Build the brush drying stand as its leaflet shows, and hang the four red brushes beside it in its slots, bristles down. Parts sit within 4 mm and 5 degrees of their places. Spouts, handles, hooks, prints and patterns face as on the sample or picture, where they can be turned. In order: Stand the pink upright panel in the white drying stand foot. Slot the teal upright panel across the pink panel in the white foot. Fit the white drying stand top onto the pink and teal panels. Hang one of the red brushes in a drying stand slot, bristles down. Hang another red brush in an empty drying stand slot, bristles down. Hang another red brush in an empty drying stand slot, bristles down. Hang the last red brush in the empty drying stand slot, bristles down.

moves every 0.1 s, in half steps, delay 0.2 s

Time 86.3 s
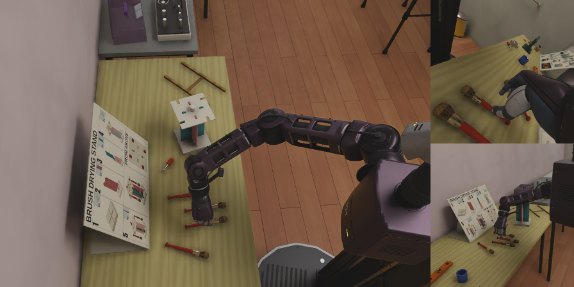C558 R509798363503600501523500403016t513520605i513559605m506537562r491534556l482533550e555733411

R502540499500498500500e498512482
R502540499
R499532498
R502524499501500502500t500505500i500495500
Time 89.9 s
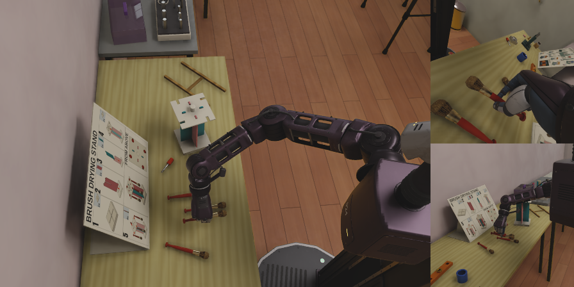C558 R506795364493600506517507402002t513528604i514548605m506537553r492534548l482535543e557730415

R480472521514520529500
R478474528516520528500
R477478531515520527500
R478480535516520528500t502512496m500501499r500501499l500500499
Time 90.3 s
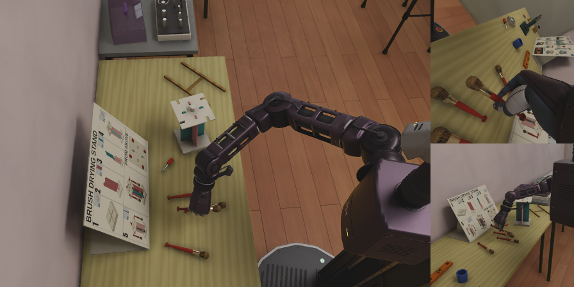C558 R501789369474595519499519402002t513528604i514548605m506537553r492534548l482535543e560725422

R478482537516520528500
R476484542516520528500
R476486542514520529500
R477488544514520529500
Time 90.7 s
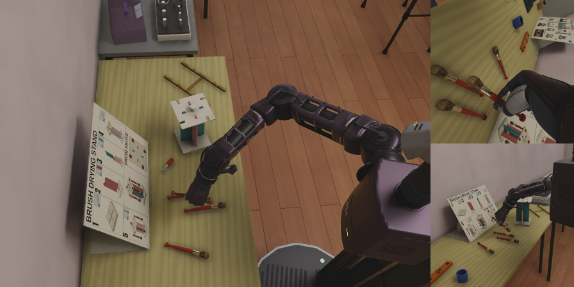C558 R495785378460585534480528406003t513528604i514549605m506538552r492535547l482535542e563723427

R477488546516520530500
R478490547516518530500
R477492550516518530500
R477494552516518530500
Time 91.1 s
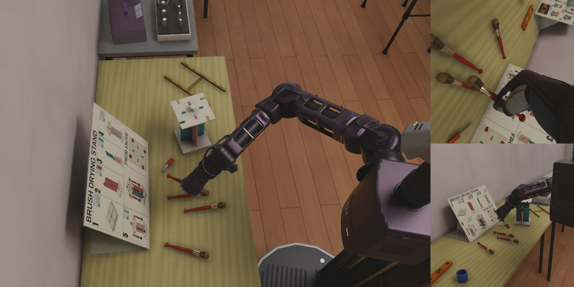C558 R490782388449571549461531413003t513528604i514549605m506538552r492535547l482535542e568725429

R477494552515518531500
R480496553515518531500
R480496553515518531500
R480498553515520531500e515526495
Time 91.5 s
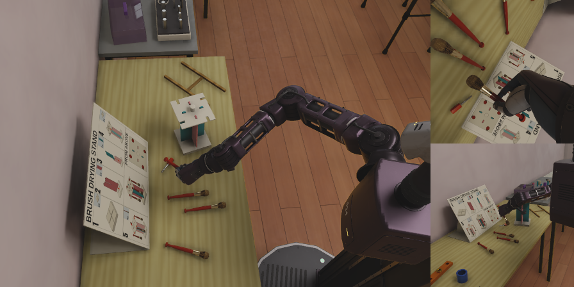C558 R484781400443553562443529423003t513528604i514549605m506538552r492535547l482535542e572730430

R482500552515518531500e512526492
R484502552515518531500
R486502553515518531500
R488502552513518532500
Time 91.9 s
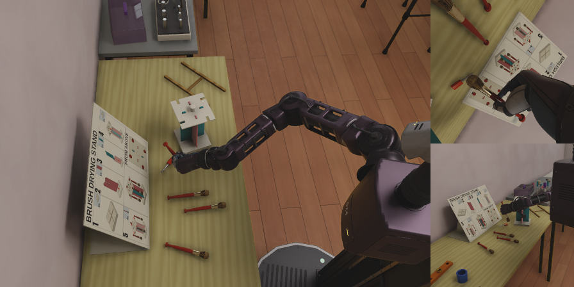C558 R480780413443534575428522434003t513528604i514549605m506538552r492535547l482535542e575736428

R490504552513518532500
R493508549515520531500
R496510546515520531500
R502510537513516527500
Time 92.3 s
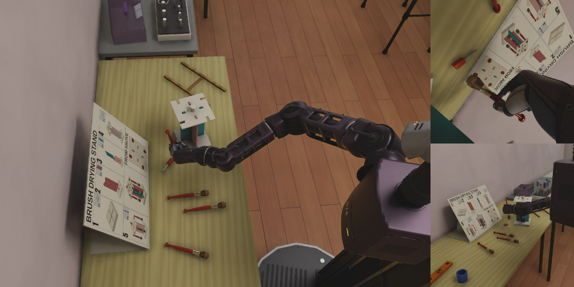C558 R478781424448514584416510447003t513528604i514549605m506538552r492535547l482535542e576743424

R505508528511512522500
R504502513506508513500
hold
hold
